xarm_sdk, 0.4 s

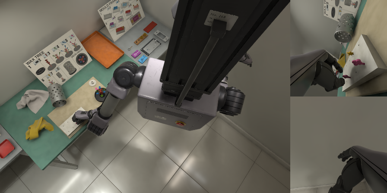R 584 -423 273, 6 -1 -100, 56 -83 4, 96, tips 15 -12 123, 26 105 124, 5 106 125, -16 106 122, -40 102 103. L -99 590 59, -62 38 -68, -18 -92 -35, 6, tips 15 -32 124, 22 -61 126, 5 -44 74, -11 -40 66, -27 -37 59. Base. Camera -347 65 1432, 39 7 -92, 27 -96 4
right.set_servo_cartesian([584.1, -423.4, 273.2, 177.4, -2.6, 34.0])
right.set_gripper_position(850)
right.move_thumb(15.0, -12.0, 123.1)
right.move_index(25.9, 105.4, 124.4)
right.move_middle(5.0, 106.3, 125.3)
right.move_ring(-16.1, 106.2, 121.7)
right.move_little(-39.7, 102.0, 103.2)
left.set_servo_cartesian([-99.4, 590.2, 59.1, -153.0, 39.9, 7.0])
left.set_gripper_position(49)
left.move_thumb(14.9, -32.0, 124.5)
left.move_index(21.7, -61.4, 125.9)
left.move_middle(5.0, -43.6, 74.2)
left.move_ring(-11.3, -40.1, 65.6)
left.move_little(-27.0, -37.4, 59.2)
base.move(0.0, 0.0, 0.0)

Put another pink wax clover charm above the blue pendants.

right.set_servo_cartesian([584.0, -423.3, 273.1, 177.5, -2.6, 34.1])
left.set_servo_cartesian([-99.3, 590.9, 45.6, -153.1, 39.7, 7.0])
left.set_gripper_position(52)
left.move_thumb(15.1, -32.0, 124.4)
left.move_index(21.4, -61.0, 125.9)
left.move_middle(5.0, -43.8, 74.1)
left.move_ring(-11.4, -40.1, 65.7)
left.move_little(-27.2, -37.5, 58.7)
